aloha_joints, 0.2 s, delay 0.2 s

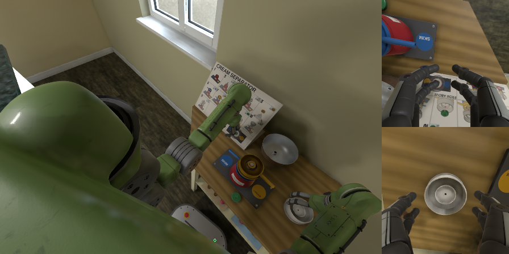R joints 17 -16 53 63 136 125 29, 456 -310 834, 0 0 -100, -1 100 0, 113, tips 19 -64 146, 18 64 147, -18 64 146, -18 -64 147. L joints -5 -4 65 47 52 -138 -37, 536 160 932, 0 1 -100, 7 100 1, 24, tips 19 20 146, 18 -20 147, -18 -20 146, -18 20 147. Torso joints 754. Base. Camera 90 43 1589, 44 34 -83, 61 -79 0
[-0.087, -0.064, 1.132, 0.819, 0.907, -2.408, -0.644, 0.19, 0.019, 0.020, 0.146, 0.018, -0.020, 0.147, -0.018, -0.020, 0.146, -0.018, 0.020, 0.147, 0.294, -0.283, 0.931, 1.101, 2.382, 2.176, 0.508, 0.89, 0.019, -0.064, 0.146, 0.018, 0.064, 0.147, -0.018, 0.064, 0.146, -0.018, -0.064, 0.147, 0.754, 0.000, 0.000, 0.000]

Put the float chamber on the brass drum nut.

[-0.087, -0.063, 1.131, 0.819, 0.907, -2.408, -0.644, 0.19, 0.019, 0.020, 0.147, 0.018, -0.020, 0.147, -0.018, -0.020, 0.147, -0.018, 0.021, 0.147, 0.292, -0.257, 0.866, 1.094, 2.426, 2.101, 0.554, 0.89, 0.019, -0.065, 0.146, 0.018, 0.065, 0.147, -0.018, 0.065, 0.147, -0.018, -0.065, 0.147, 0.754, 0.000, 0.000, 0.000]
